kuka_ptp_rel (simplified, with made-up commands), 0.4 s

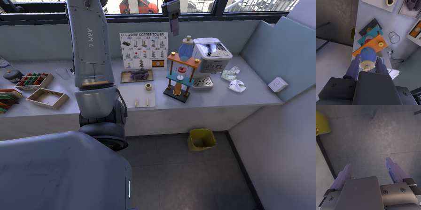R joints 17 0 3 83 -5 -100 3, 530 -255 947, 0 0 -100, 0 -100 0, 94. L joints 0 141 -19 70 -73 59 -103, 358 677 1491, 24 0 -97, 1 100 0, 43. Torso joints 594. Base. Head 81 55. Camera 172 71 1717, 9 57 -82, 99 -16 0

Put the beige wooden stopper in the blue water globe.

R: PTP_REL {A1 0.06, A2 0.01, A3 -0.03, A4 -0.23, A5 0.01, A6 0.20, A7 0.02}
L: PTP_REL {A1 14.70, A2 0.92, A3 -7.56, A4 11.40, A5 -1.60, A6 -4.03, A7 -1.15}
SET_torso({t1 1.2})
